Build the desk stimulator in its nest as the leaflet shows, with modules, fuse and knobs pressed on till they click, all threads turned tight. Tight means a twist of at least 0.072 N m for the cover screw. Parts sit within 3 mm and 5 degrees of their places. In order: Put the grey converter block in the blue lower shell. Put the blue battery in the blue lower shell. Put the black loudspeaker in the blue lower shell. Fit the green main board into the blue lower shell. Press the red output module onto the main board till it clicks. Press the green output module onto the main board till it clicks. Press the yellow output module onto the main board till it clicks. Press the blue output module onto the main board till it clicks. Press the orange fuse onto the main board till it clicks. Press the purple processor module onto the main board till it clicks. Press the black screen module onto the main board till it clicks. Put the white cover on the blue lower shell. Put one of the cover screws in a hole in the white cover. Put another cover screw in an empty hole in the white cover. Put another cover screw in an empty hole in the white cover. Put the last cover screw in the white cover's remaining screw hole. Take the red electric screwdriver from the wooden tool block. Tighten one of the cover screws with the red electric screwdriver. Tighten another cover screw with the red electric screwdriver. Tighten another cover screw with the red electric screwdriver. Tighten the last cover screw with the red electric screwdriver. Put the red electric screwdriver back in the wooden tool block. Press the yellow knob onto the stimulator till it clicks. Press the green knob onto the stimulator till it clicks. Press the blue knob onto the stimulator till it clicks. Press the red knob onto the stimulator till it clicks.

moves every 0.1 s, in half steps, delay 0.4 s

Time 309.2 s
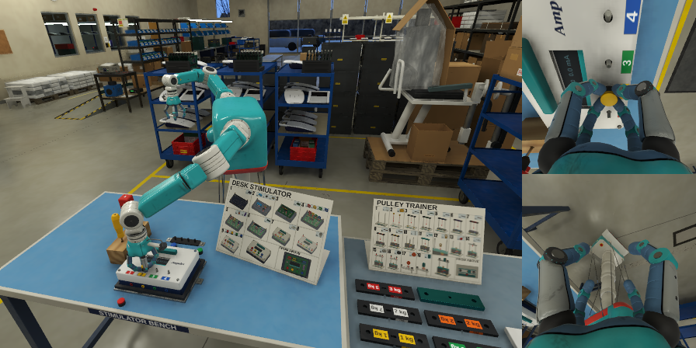C527 R369620685500600500599500515072t500457623i543500623m500543623r457500623e417569739 L401681432499600498553499415015t500514620i515500620m500486620r486500620e461597461

hold
Lt500483490i475500483m500525483r525500483
Lt500497499i495500498m500505498r505500498
Lt500501500i501500500m500499500r499500500
Lt500502500i502500500m500498500r498500500
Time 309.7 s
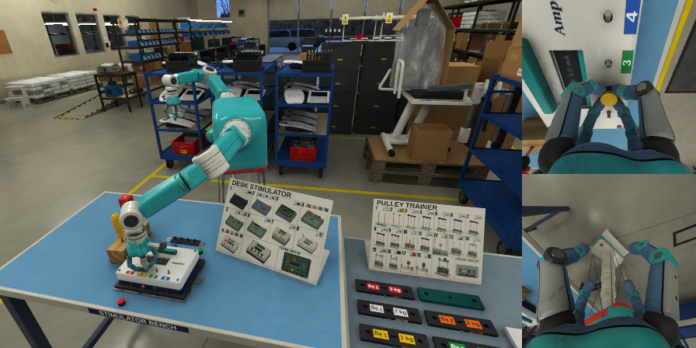C527 R369620685500600500599500515072t500457623i543500623m500543623r457500623e417569739 L401680432499600499553499415015t500514620i515500620m500486620r486500620e461597461

Lt500503500i502500500m500498500r497500500
Lt500505500i504500500m500495500r494500500
Lt500508502i507500502m500492502r492500502
Li508500502m500491502r492500502
Lt500505502i506500502m500494502r494500502
hold
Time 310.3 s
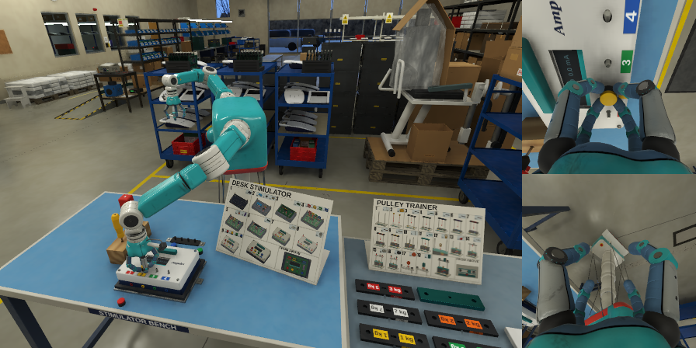C527 R369620685500600500599500515072t500457623i543500623m500543623r457500623e417569739 L401680432499600499553499415021t500517620i518500620m500483621r483500621e461597461

L504488504t500502501i503500501
L511464511
L525440524m500499500r499500500
L543430547502502500500
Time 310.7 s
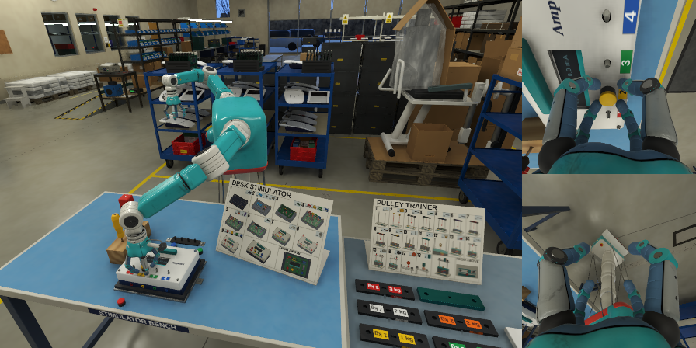C527 R369620685500600500599500515072t500457623i543500623m500543623r457500623e417569739 L401681432499600498553499415037t500525622i525500622m500475622r475500622e461597461

L560434566502504500500
L573450577
L579474583502504498500
L579504583
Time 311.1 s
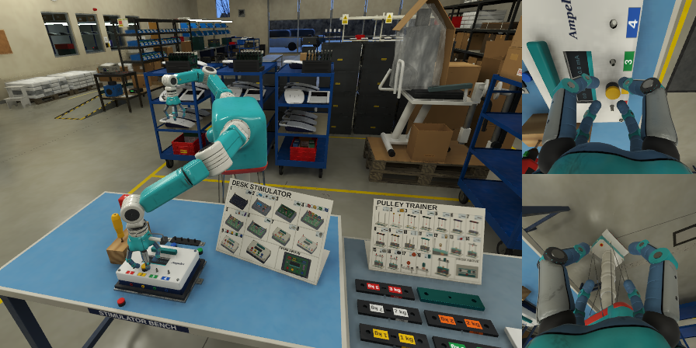C527 R369620685500600500599500515072t500457623i543500623m500543623r457500623e417569739 L404674435499600498553499415040t500527623i527500623m500474623r474500623e466592461

L575534579502504498500
L566562568502504498500
L555580557502504498500
L543584547502504500500
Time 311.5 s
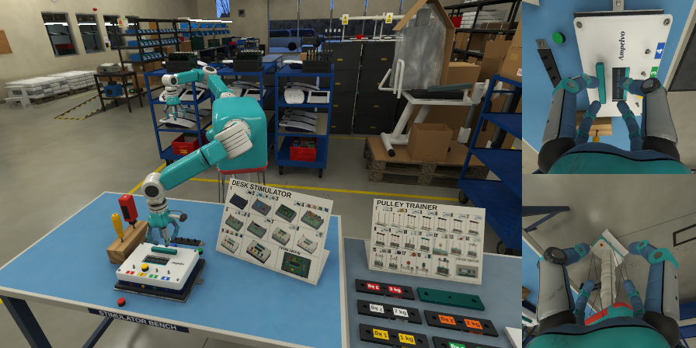C527 R369620685500600500599500515072t500457623i543500623m500543623r457500623e417569739 L419664450499600499551499414041t500527623i527500623m500473623r473500623e482579464

L534574536
L526556528
L519538519500502498500
L509518511
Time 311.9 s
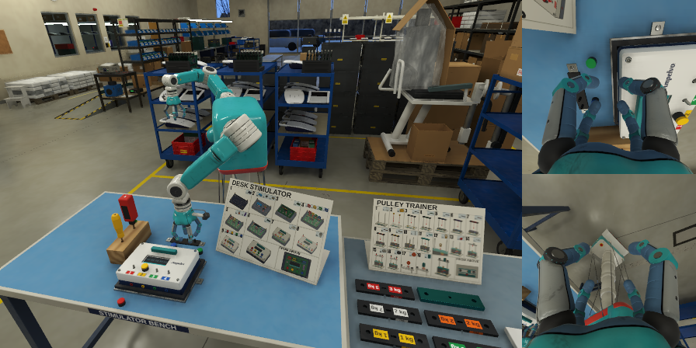C527 R369620685500600500599500515072t500457623i543500623m500543623r457500623e417569739 L433676466500600500548500412041t500527623i527500623m500473623r473500623e487575466

L504504502500500500500
hold
hold
L500498500
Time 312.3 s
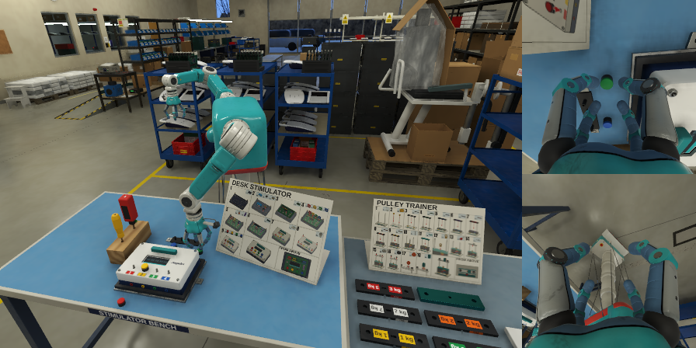C527 R369620685500600500599500515072t500457623i543500623m500543623r457500623e417569739 L439689472500600500547500412041t500527623i527500623m500473623r473500623e484580464

hold
L498502500t500498500i498500500m500502500r502500500
L494510502t500492497i489500496m500511496r511500496
L494518504t500497499i497500499m500503499r503500499
L496522504t500501501i500500501m500499501r499500501
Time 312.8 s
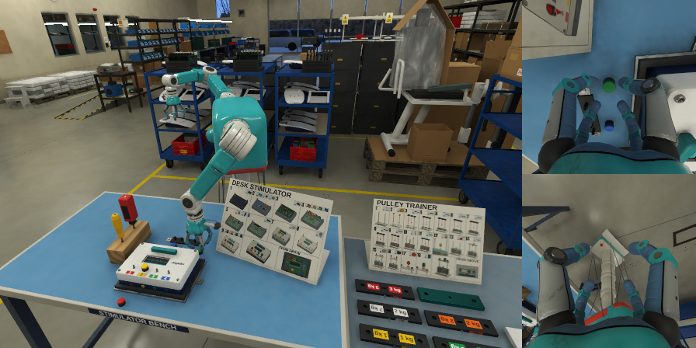C527 R369620685500600500599500515072t500457623i543500623m500543623r457500623e417569739 L439690472500600500547500412041t500527623i527500623m500473623r473500623e484581464

L500524502i504500502
L502522500t500502501
L500516500
L500508500
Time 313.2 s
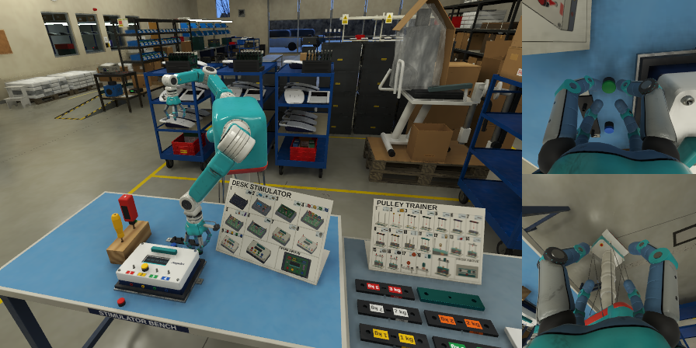C527 R369620685500600500599500515072t500457623i543500623m500543623r457500623e417569739 L438693473500600500547500412029t500522622i521500621m500479621r479500621e482583463

L502504500
L502500500
hold
hold
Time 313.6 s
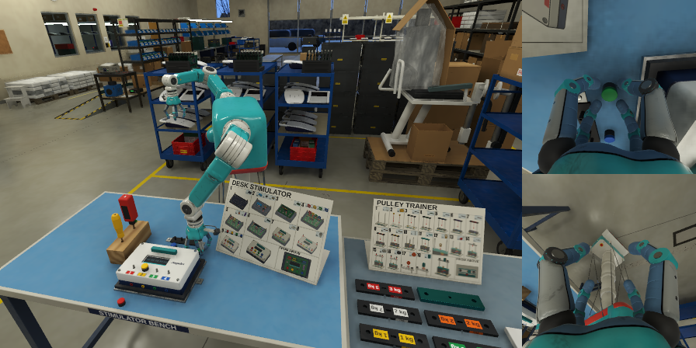C527 R369620685500600500599500515072t500457623i543500623m500543623r457500623e417569739 L438698473500600500547500412037t500525623i525500623m500475623r475500623e480587462

Lt500493500i494500500m500507500r507500500
Lt500495499i496500499m500505499r504500499
Lt500487495i482500492m500519492r519500492
Lt500495500i496500500m500505500r505500500
Lt500498501
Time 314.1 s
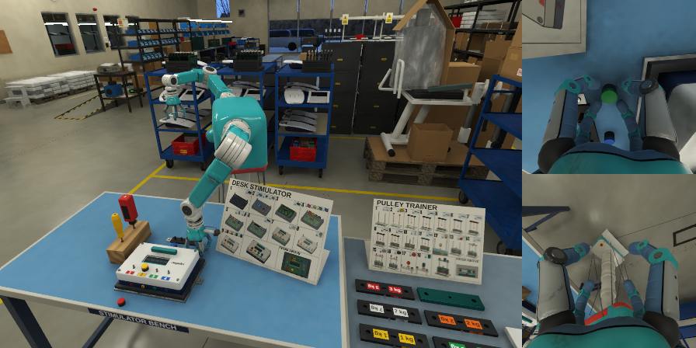C527 R369620685500600500599500515072t500457623i543500623m500543623r457500623e417569739 L438698473500600500547500412037t500525623i525500623m500475623r475500623e480587462

Lt500493496i490500495m500510495r511500495
Lt500480487i471500480m500529479r529500479
Lt500471476i461500463m500539462r539500462
Lt500473478i463500466m500537465r537500465
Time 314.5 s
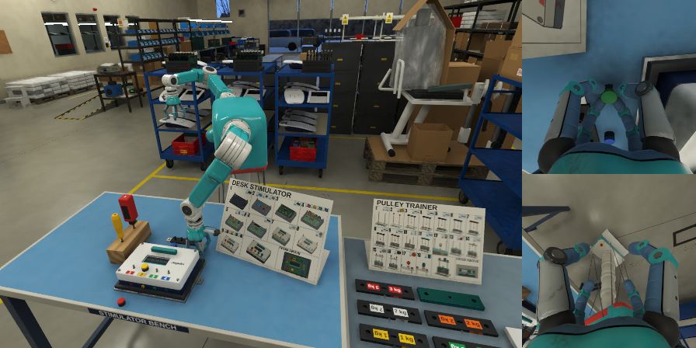C527 R369620685500600500599500515072t500457623i543500623m500543623r457500623e417569739 L438698473500600500547500412021t500517622i518500622m500483622r483500622e480587462

Li464500468m500536467r536500467
L500484500
L500452500t500474480
L498416496500498500500
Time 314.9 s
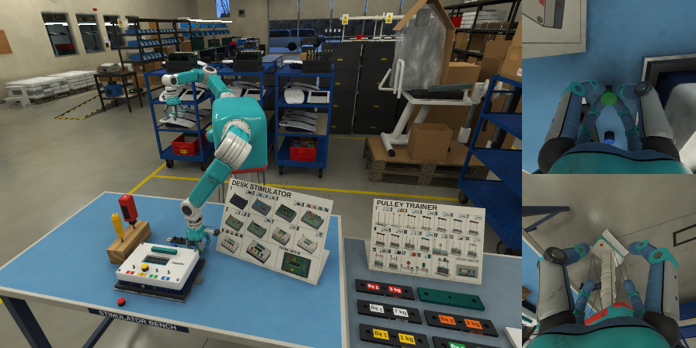C527 R369620685500600500599500515072t500457623i543500623m500543623r457500623e417569739 L438698473500600500547500412016t500515621i515500620m500486620r486500620e480587462

L493390486500496500500
L480388465500496500500
L460414431
L444446404500496500500
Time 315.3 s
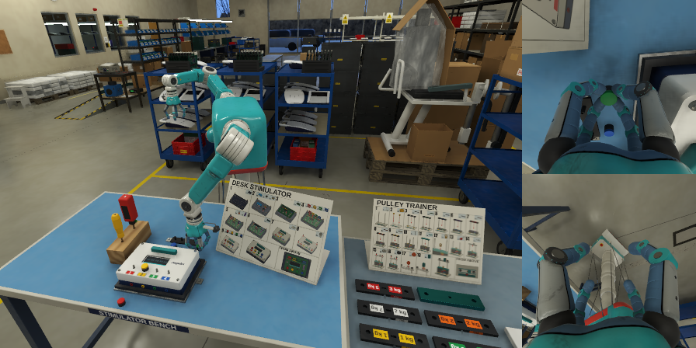C527 R369620685500600500599500515072t500457623i543500623m500543623r457500623e417569739 L438692473500600500547500412015t500514620i515500620m500486620r486500620e482584463

L435476390502496500500
L433494388500496500500
L438502394
L448504409498498500500
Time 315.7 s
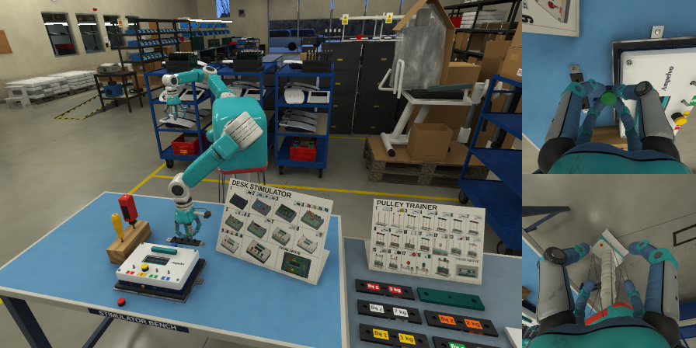C527 R369620685500600500599500515072t500457623i543500623m500543623r457500623e417569739 L431671462500600500549500413015t500514620i515500620m500486620r486500620e488573467

L460512429e448536491
L475516454e458528493
L489516479
L502516494
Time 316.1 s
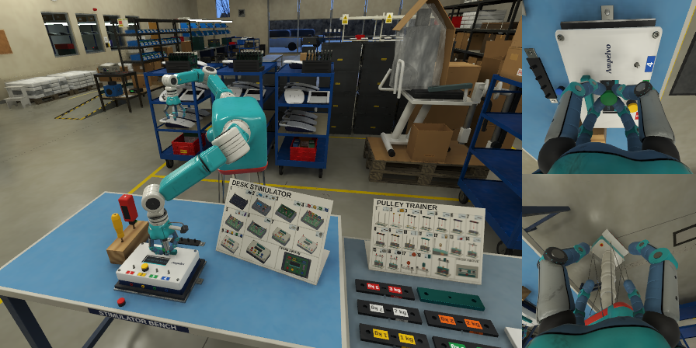C527 R369620685500600500599500515072t500457623i543500623m500543623r457500623e417569739 L417670438501600501552500414015t500514620i515500620m500486620r486500620e478583463

L502508498
hold
hold
hold
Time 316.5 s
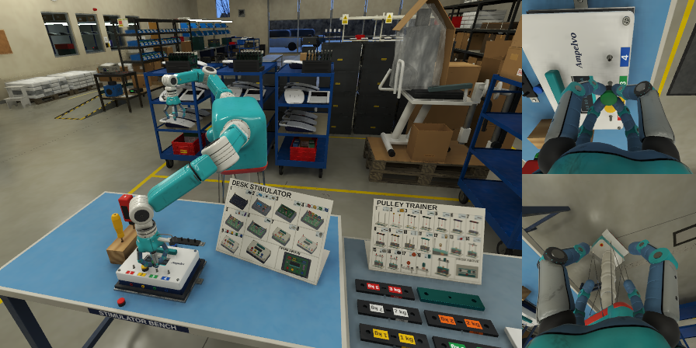C527 R369620685500600500599500515072t500457623i543500623m500543623r457500623e417569739 L412674430501600501552500415015t500514620i515500620m500486620r486500620e470590461

hold
L502498500500500502500
L502500500502500502500
L500502500502500502500
L500502500502500502500
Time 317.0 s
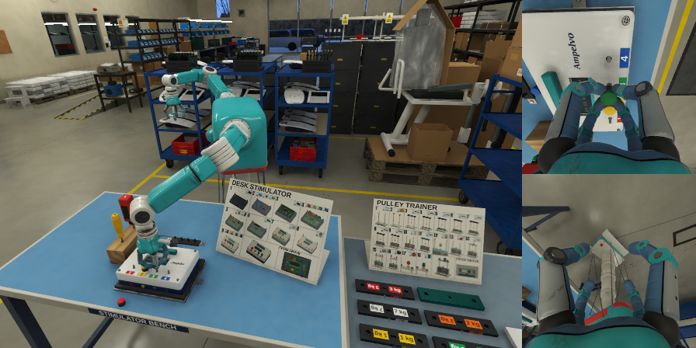C527 R369620685500600500599500515072t500457623i543500623m500543623r457500623e417569739 L412675430501600500552500415015t500514620i515500620m500486620r486500620e469591461

L500504500
L500506500
L498508502
L500508500
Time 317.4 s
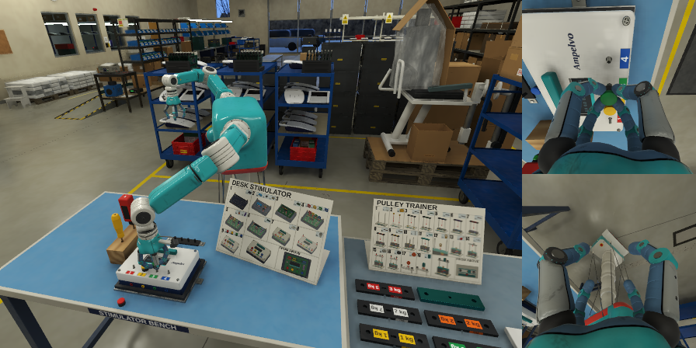C527 R369620685500600500599500515072t500457623i543500623m500543623r457500623e417569739 L412675430499600501552501415015t500514620i515500620m500486620r486500620e470591461

L502508500
L502508500
L502508500
L502508500
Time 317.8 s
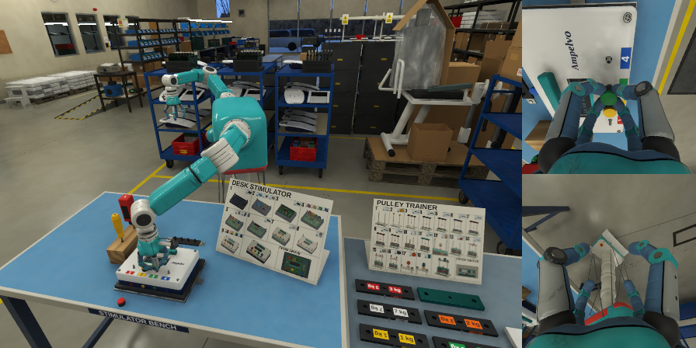C527 R369620685500600500599500515072t500457623i543500623m500543623r457500623e417569739 L412677430499600502552502415015t500514620i515500620m500486620r486500620e469592461

L502508500
L502508500
L502512500
L502516500
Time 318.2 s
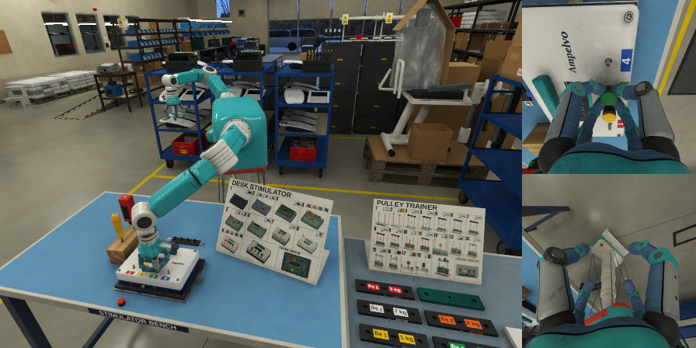C527 R369620685500600500599500515072t500457623i543500623m500543623r457500623e417569739 L412679430499600502552502415015t500514620i515500620m500486620r486500620e468593461

L502520502
L502522502
L502526502
L500500498500500500500
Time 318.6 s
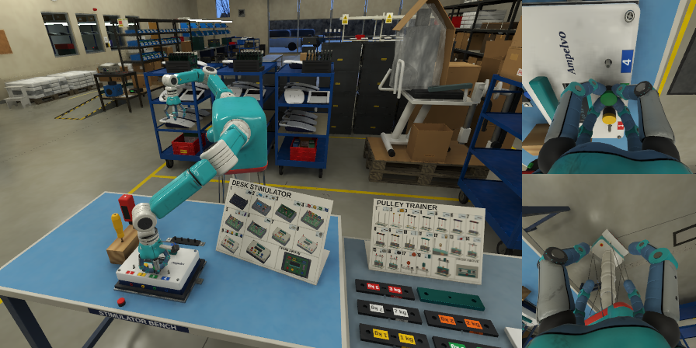C527 R369620685500600500599500515072t500457623i543500623m500543623r457500623e417569739 L412680430498600501552502415015t500514620i515500620m500486620r486500620e468593461

hold
L500502498
L500502500500500500500
L500502500
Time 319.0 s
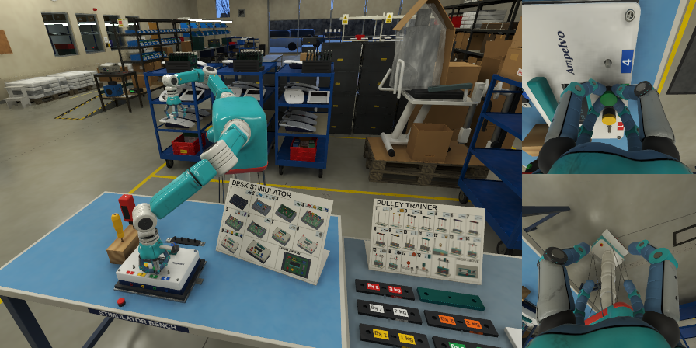C527 R369620685500600500599500515072t500457623i543500623m500543623r457500623e417569739 L412681430498600501552502415015t500514620i515500619m500486620r486500620e468594461

hold
L500498498
hold
hold
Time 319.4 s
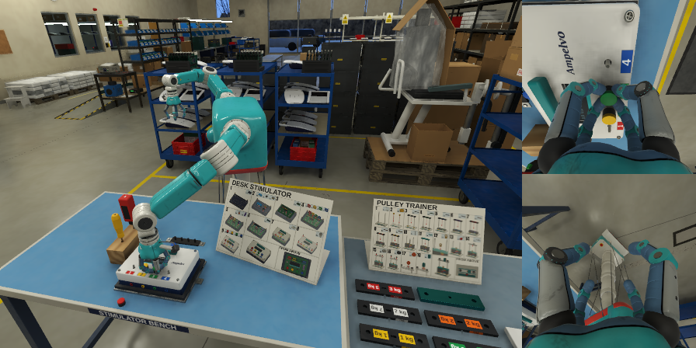C527 R369620685500600500599500515072t500457623i543500623m500543623r457500623e417569739 L412680430498600501552501415015t500514620i515500620m500486620r486500620e468593461

hold
L500498500
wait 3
Lt500476483i467500473m500534472r533500472
Lt500488493i482500490m500518490r518500490
Lt500501500i499500500m500501500r500500501
Lt500502500i501500500m500499500r499500500
Lt500502500i502500500m500498500r498500500
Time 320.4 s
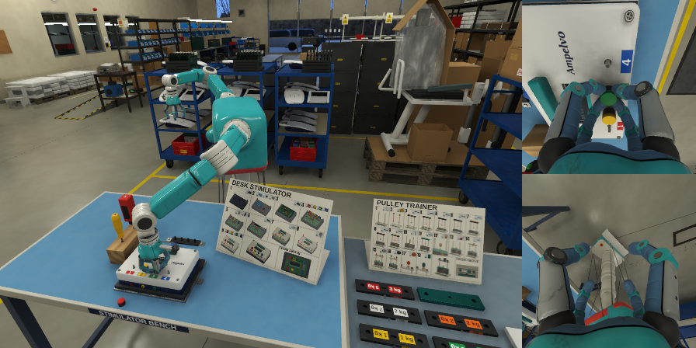C527 R369620685500600500599500515072t500457623i543500623m500543623r457500623e417569739 L412680430498600501552501415015t500514620i515500620m500486620r486500620e468593461

Lt500503499i503500499m500497499r497500499
Lt500506501i505500501m500494501r493500501
Lt500507502i508500502m500492502r492500502
Lt500506502r493500502
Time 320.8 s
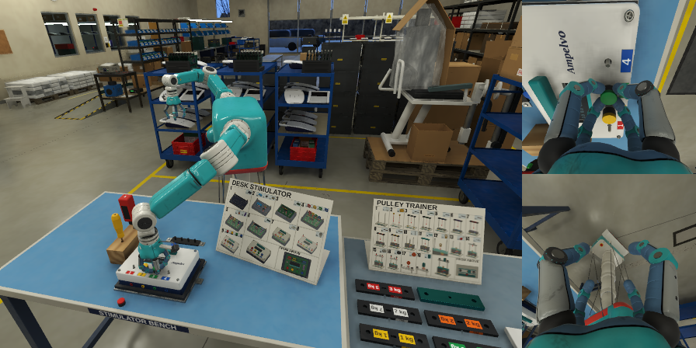C527 R369620685500600500599500515072t500457623i543500623m500543623r457500623e417569739 L412680430498600501552501415019t500517621i517500621m500484621r484500621e468593461

L502476506r495500501
L501448516502500500500t500502501i502500501m500497501
L499440550
L494448590500502498500
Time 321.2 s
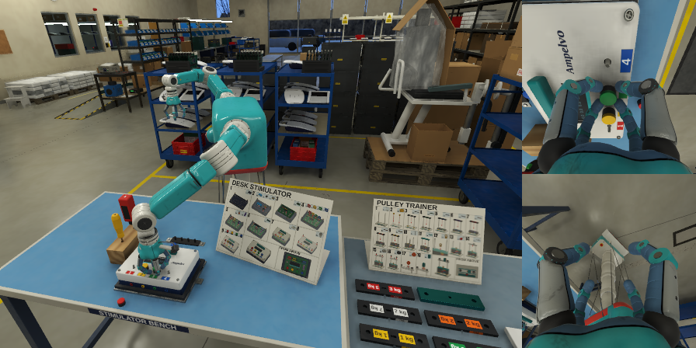C527 R369620685500600500599500515072t500457623i543500623m500543623r457500623e417569739 L412680430498600501552502415030t500522621i522500621m500479622r479500622e468593461

L493470614500504498500
L492494622500504498500
L493520620500504498500
L493542616500504498500
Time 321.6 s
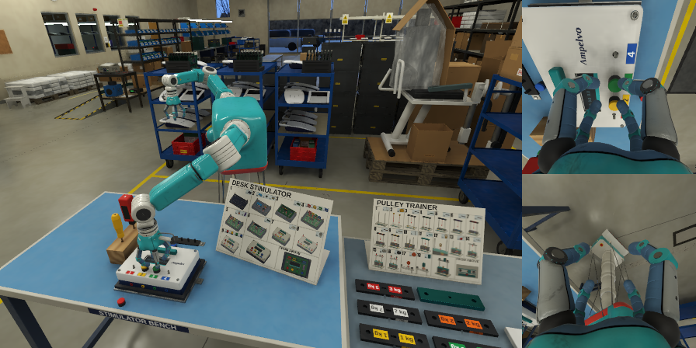C527 R369620685500600500599500515072t500457623i543500623m500543623r457500623e417569739 L412672435498600502552502415038t500526623i526500623m500474623r474500623e472588461

L494560600502504500500
L495570580502504500500
L498566560
L499550542500502498500
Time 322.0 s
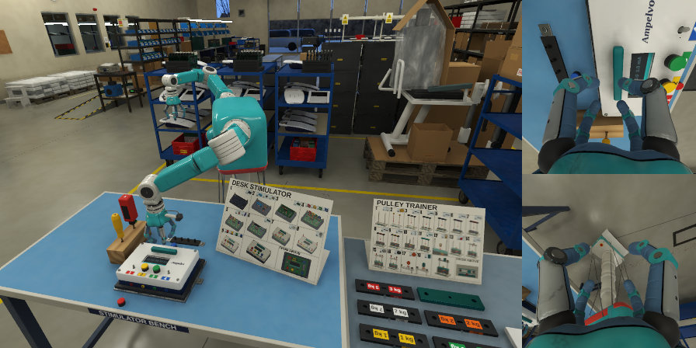C527 R369620685500600500599500515072t500457623i543500623m500543623r457500623e417569739 L410671460500600500550500413039t500526623i526500623m500474623r474500623e474585462

L501530524
L501512510
L502502504
hold
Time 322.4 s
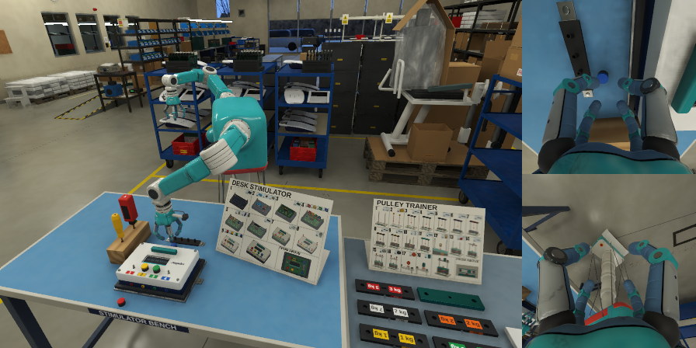C527 R369620685500600500599500515072t500457623i543500623m500543623r457500623e417569739 L409685479500600501548501412039t500526623i526500623m500474623r474500623e467593461

L500498500
hold
Lt500499500i499500500m500501500r501500500
L502512498500500502500t500497499i496500499m500505498r504500499
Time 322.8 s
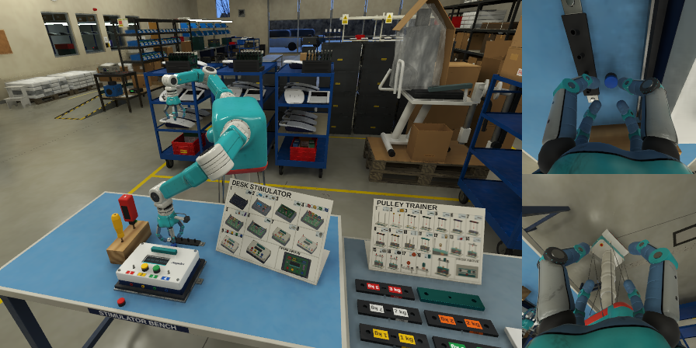C527 R369620685500600500599500515072t500457623i543500623m500543623r457500623e417569739 L409689482501600501547500412039t500526623i526500623m500474623r474500623e465596461

L504532494498500502500t500499500i499500500m500501500r500500501
L504538494e484514501
L502532496t500501501r499500501e486516501
L498520500e494514500
L502510500e498508500
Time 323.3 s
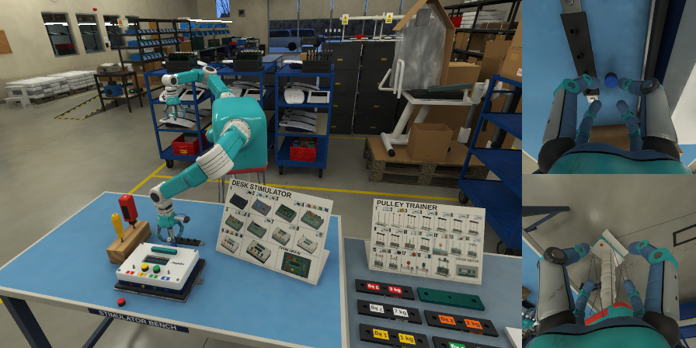C527 R369620685500600500599500515072t500457623i543500623m500543623r457500623e417569739 L409691482500600501547500412037t500525623i525500623m500475623r475500623e465597461

hold
hold
hold
Lt500498500i499500500m500502500r502500500
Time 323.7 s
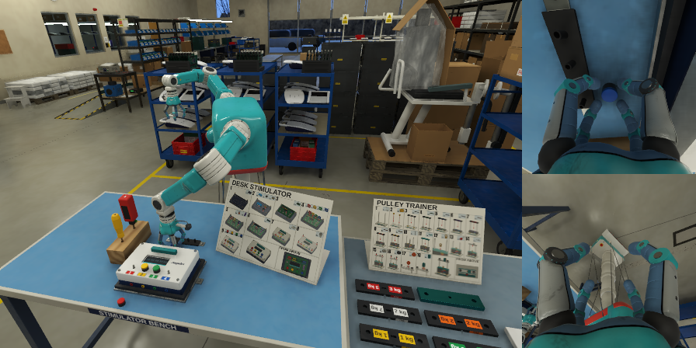C527 R369620685500600500599500515072t500457623i543500623m500543623r457500623e417569739 L409698481500600500547500412037t500525623i525500623m500475623r475500623e462601461

L500498500t500489500i491500500m500510500r511500500
Lt500494498i492500498m500508497r509500497
Lt500498500i499500500m500501500r502500500
Lt500496500i496500500m500505500r504500500
Lt500497500m500502501
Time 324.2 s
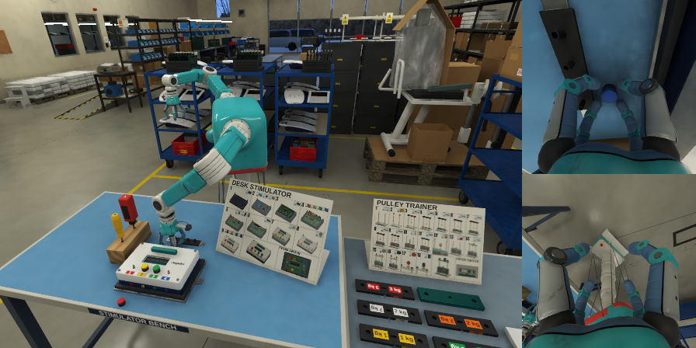C527 R369620685500600500599500515072t500457623i543500623m500543623r457500623e417569739 L409698481500600500547500412036t500525623i525500623m500475623r475500623e462601461

Lt500496500m500504500r504500500
Lt500495498i495500498m500506497r506500497
Lt500483491i478500487m500524486r523500486
Lt500474482i466500473m500535472r535500472
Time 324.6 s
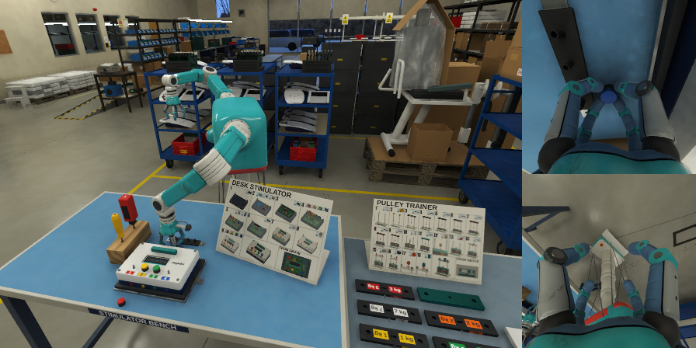C527 R369620685500600500599500515072t500457623i543500623m500543623r457500623e417569739 L409699481500600500547500412024t500519623i520500623m500481623r482500623e462601461

Li467500475m500534474r533500474
Lt500477484i469500477m500532476r531500476
Lr532500476
L502476494t500476484i468500476m500533475r532500475
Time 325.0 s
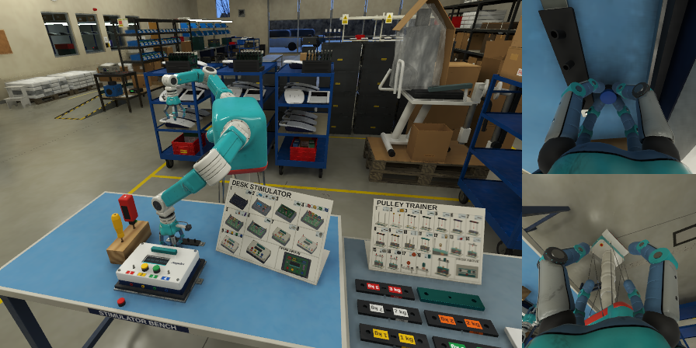C527 R369620685500600500599500515072t500457623i543500623m500543623r457500623e417569739 L409699481500600500547500412018t500515623i516500622m500484622r485500623e462601461

L505446484500498500500t500476483m500534474r533500474
L508418468500492502500
L513402457500488500500
L516398441500484500500
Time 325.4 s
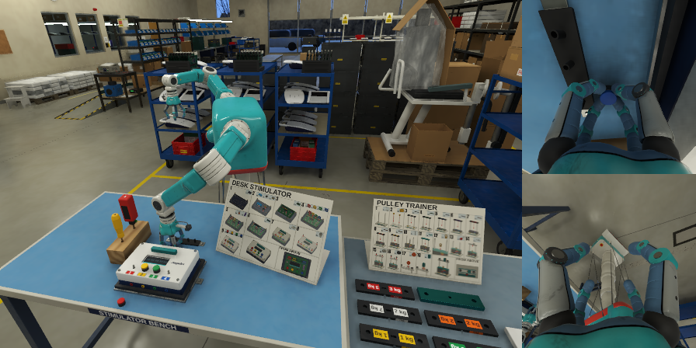C527 R369620685500600500599500515072t500457623i543500623m500543623r457500623e417569739 L409699481500600500547500412016t500514622i515500621m500485622r486500622e462601461

L520404429502482500500
L523422413502482500500
L526442399500482498500
L531466390500482498500
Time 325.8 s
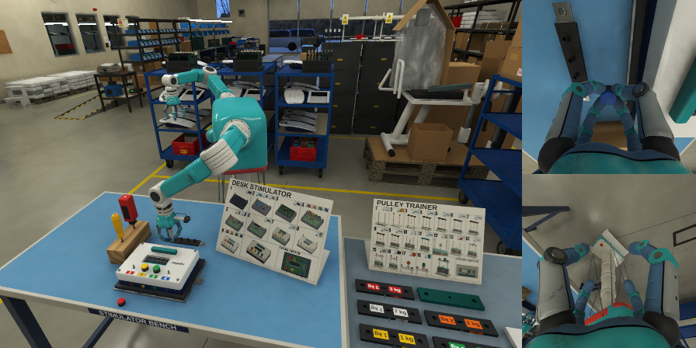C527 R369620685500600500599500515072t500457623i543500623m500543623r457500623e417569739 L411683475500600500552500414016t500514622i515500621m500485622r486500622e470591461

L531488384500482500500
L531506392500484500500
L528518404500486500500
L520530431498490500500
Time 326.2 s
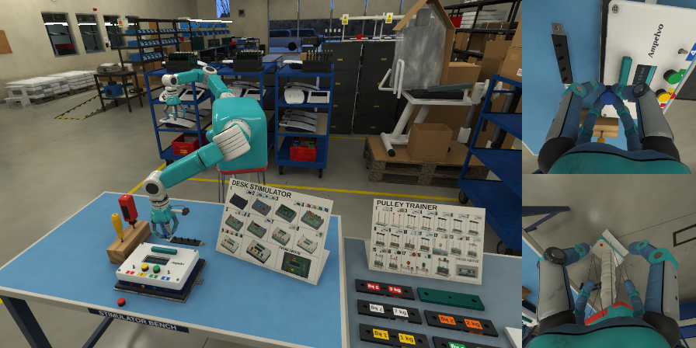C527 R369620685500600500599500515072t500457623i543500623m500543623r457500623e417569739 L415666456500600500563500422016t500514622i515500621m500485622r486500622e479581463

L512540463
L505536484
L502524496
L500510500
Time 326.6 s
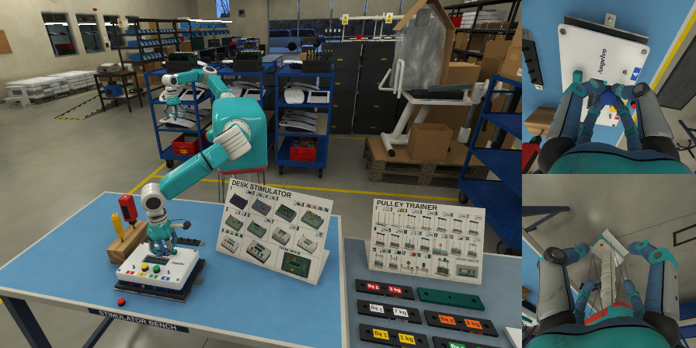C527 R369620685500600500599500515072t500457623i543500623m500543623r457500623e417569739 L421667433500600501572501430016t500514622i515500621m500485622r486500622e479583463

L500504502
hold
hold
L502498500
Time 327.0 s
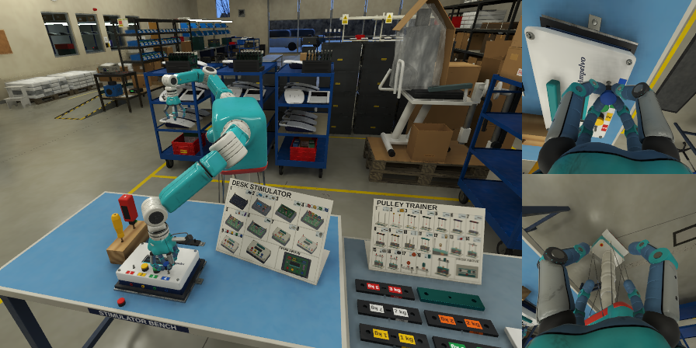C527 R369620685500600500599500515072t500457623i543500623m500543623r457500623e417569739 L423674428500600501573500432016t500514622i515500621m500485622r486500622e476587462

hold
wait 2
L502498500
L504498500500500502500
L504500500
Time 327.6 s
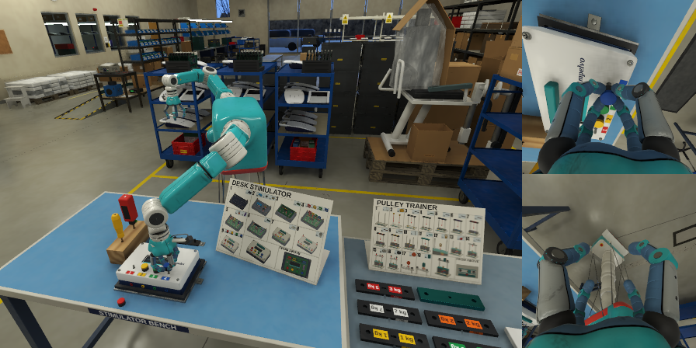C527 R369620685500600500599500515072t500457623i543500623m500543623r457500623e417569739 L423675428500600500573500432016t500514622i515500621m500485622r486500622e476587462

L504500500498500502500
L500504500
L498506500
L498508500
L502508500
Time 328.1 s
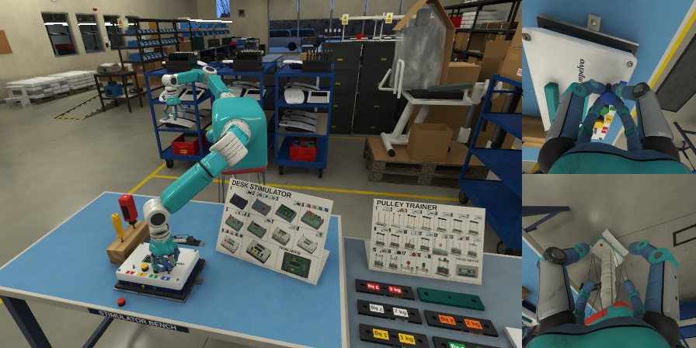C527 R369620685500600500599500515072t500457623i543500623m500543623r457500623e417569739 L423675428499600500573501432016t500514622i515500621m500485622r486500622e476587462

L502508500
L502508500
L502508500
L502508500
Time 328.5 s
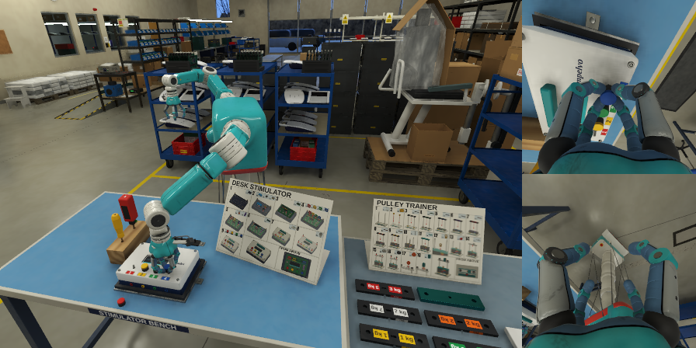C527 R369620685500600500599500515072t500457623i543500623m500543623r457500623e417569739 L423677428499600500573501432016t500514622i515500621m500485622r486500622e476588462

L502508500
L502508500
L502512500i467499475m500534473r533499474
L502516500
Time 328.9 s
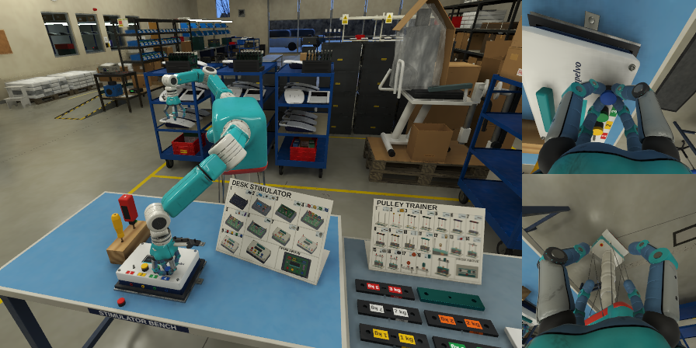C527 R369620685500600500599500515072t500457623i543500623m500543623r457500623e417569739 L423679428499600500573501432016t500514622i515500621m500485622r486500622e475589461

L502520500t500475482i467499474m501535472r533499473
L502524500
L502526500502500498500i466500473m500536471r535500471
L500500498500500500500t500474481i465500472m500536470r535500470
